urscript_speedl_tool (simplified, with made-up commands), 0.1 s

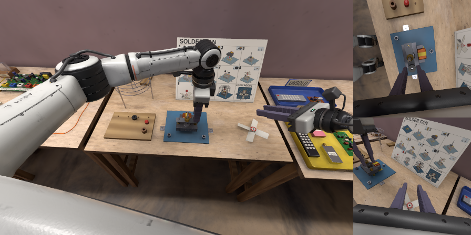R 340 424 375, -43 57 70, 85 0 53, 32. L 82 456 376, 0 100 0, 8 0 100, 30. Base. Head 13 51. Camera 561, 0 78 63, 100 0 0

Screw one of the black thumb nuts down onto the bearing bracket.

right: speedl(in_tool([0.000, 0.000, 0.000, 0.00, 0.00, 0.00]), a=5)
right: rq_move(191)
left: speedl(in_tool([-0.001, 0.003, 0.012, 0.00, 0.00, 0.00]), a=5)
left: rq_move(196)
set_base([0.000, 0.000, 0.00])
set_head([0.00, 0.00])
